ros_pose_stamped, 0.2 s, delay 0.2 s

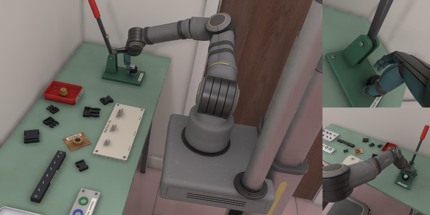R 375 -439 50, 0 0 -100, 27 -96 0, 53, tips 12 7 105, 18 72 106, 4 73 106. Base. Camera 198 792 827, 1 -79 -61, -99 -10 12
pose: {position: {x: 0.3752, y: -0.4394, z: 0.0505}, orientation: {x: 0.991, y: 0.137, z: 0.000, w: 0.001}}
gripper: {position: 0.0525}
thumb: {thumb_x: 0.0123, thumb_y: 0.0074, thumb_z: 0.1050}
index: {index_x: 0.0175, index_y: 0.0725, index_z: 0.1056}
middle: {middle_x: 0.0037, middle_y: 0.0725, middle_z: 0.1056}
base: {forward: 0.0000, left: 0.0000, turn_left: 0.000}

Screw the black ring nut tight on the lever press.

pose: {position: {x: 0.3539, y: -0.4343, z: 0.0498}, orientation: {x: 0.929, y: 0.371, z: 0.001, w: -0.005}}
gripper: {position: 0.0530}
thumb: {thumb_x: 0.0122, thumb_y: 0.0065, thumb_z: 0.1050}
index: {index_x: 0.0180, index_y: 0.0730, index_z: 0.1056}
middle: {middle_x: 0.0038, middle_y: 0.0719, middle_z: 0.1057}
base: {forward: -0.0002, left: 0.0001, turn_left: 0.000}
